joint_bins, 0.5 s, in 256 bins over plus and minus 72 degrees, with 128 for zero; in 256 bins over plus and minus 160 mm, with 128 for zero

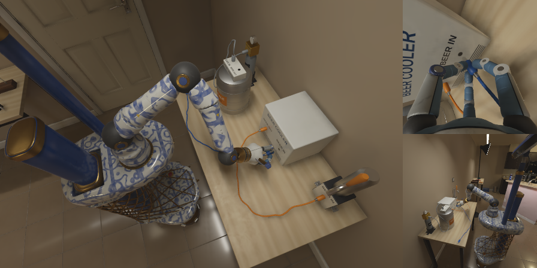R joints -4 57 -41 114 -42 -57 -134, 618 -201 906, 80 0 -60, -60 2 -80, 13, tips 0 -13 145, 15 5 146, -14 5 146. Torso joints 587. Base. Camera 297 -464 1760, 7 49 -87, 93 -34 -11

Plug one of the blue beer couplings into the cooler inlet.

128 129 129 123 127 131 131 0 128 128 128 127 129 127 128 128 128 128 128 128 128
